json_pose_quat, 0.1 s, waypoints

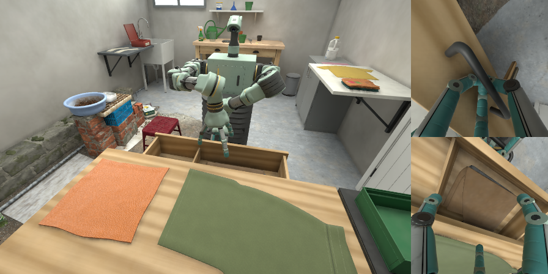R 595 32 904, 0 14 -99, 1 99 14, 142, tips 0 -82 147, 71 41 147, -71 41 147. L 463 8 747, 65 0 -76, -76 0 -65, 2, tips 0 13 147, 5 5 143, -5 5 143. Base. Camera 1211 122 1358, -80 -19 -57, -24 97 1
{"right": {"position": [0.595, 0.032, 0.904], "rotation": [0.002, 0.003, 0.998, 0.069], "gripper": 0.142, "thumb": [0.000, -0.082, 0.147], "index": [0.071, 0.041, 0.147], "middle": [-0.071, 0.041, 0.147]}, "left": {"position": [0.463, 0.008, 0.747], "rotation": [0.243, -0.663, 0.664, -0.244], "gripper": 0.002, "thumb": [0.000, 0.013, 0.147], "index": [0.005, 0.005, 0.143], "middle": [-0.005, 0.005, 0.143]}, "base": [0.000, 0.000, 0.000]}

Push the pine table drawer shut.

{"right": {"position": [0.596, 0.032, 0.904], "rotation": [0.001, 0.004, 0.998, 0.067]}, "left": {"position": [0.470, 0.007, 0.748], "rotation": [0.240, -0.665, 0.665, -0.241], "gripper": 0.041, "thumb": [0.000, -0.020, 0.125], "index": [-0.029, 0.017, 0.112], "middle": [0.028, 0.017, 0.113]}, "base": [0.003, 0.000, 0.000]}
